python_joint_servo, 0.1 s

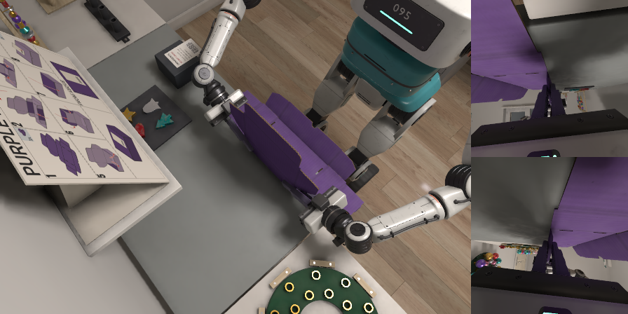R joints 65 37 -83 63 143 -61 90, 545 -77 840, -2 88 -47, -100 1 7, 12. L joints 55 33 -60 59 124 -72 95, 546 85 842, -5 -88 -47, 100 -2 -7, 8. Torso joints 335. Base. Camera 880 244 1767, -26 -32 -91, -76 64 0
right.servo_j([1.132, 0.651, -1.448, 1.092, 2.490, -1.066, 1.577])
right.gripper.move(0.012)
left.servo_j([0.957, 0.583, -1.051, 1.031, 2.170, -1.251, 1.664])
left.gripper.move(0.008)
torso.move(0.335)
base.move(0.000, 0.000, 0.000)

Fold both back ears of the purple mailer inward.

right.servo_j([1.132, 0.653, -1.448, 1.095, 2.490, -1.063, 1.578])
right.gripper.move(0.024)
left.servo_j([0.956, 0.586, -1.052, 1.036, 2.168, -1.244, 1.668])
left.gripper.move(0.006)
